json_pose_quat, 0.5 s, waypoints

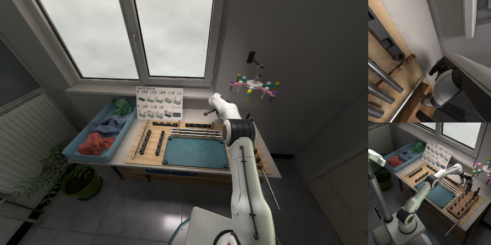R 854 70 68, -9 -60 -79, 94 21 -26, 51, tips 21 17 177, 21 116 178, 9 62 105, -14 57 93, -30 55 85. Base. Camera 23 182 770, 70 21 -68, 29 -96 0
{"arm": {"position": [0.854, 0.070, 0.068], "rotation": [0.152, 0.562, 0.762, -0.283], "gripper": 0.051, "thumb": [0.021, 0.017, 0.177], "index": [0.021, 0.116, 0.178], "middle": [0.009, 0.062, 0.105], "ring": [-0.014, 0.057, 0.093], "little": [-0.030, 0.055, 0.085]}, "base": [0.000, 0.000, 0.000]}

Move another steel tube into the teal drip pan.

{"arm": {"position": [0.855, 0.069, 0.066], "rotation": [0.156, 0.563, 0.762, -0.279], "thumb": [0.022, 0.017, 0.177], "index": [0.021, 0.117, 0.178], "little": [-0.030, 0.055, 0.084]}}
